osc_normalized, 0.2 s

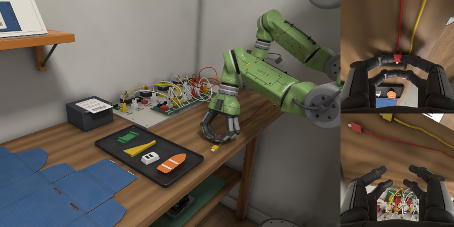R 404 -184 89, 12 12 -98, -34 94 7, 48, tips 18 -31 146, 18 33 147, -18 21 147, -18 -18 147. L 328 194 3, -1 31 -95, -100 -5 0, 10, tips 18 13 129, 18 -13 130, -18 -5 132, -18 6 131. Base. Camera -28 831 416, 60 -69 -41, -75 -66 1

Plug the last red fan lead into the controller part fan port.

[0.019, 0.049, 0.044, 0.039, 0.005, 0.014, 0.24, 0.000, 0.000, 0.000, 0.000, 0.000, 0.000, 0.000, 0.000, 0.000, 0.000, 0.000, 0.000, 0.005, -0.001, 0.057, 0.000, 0.000, 0.000, 1.00, 0.000, 0.000, 0.000, 0.000, 0.000, 0.000, 0.000, 0.000, 0.000, 0.000, 0.000, 0.000, 0.000, 0.000, 0.000]
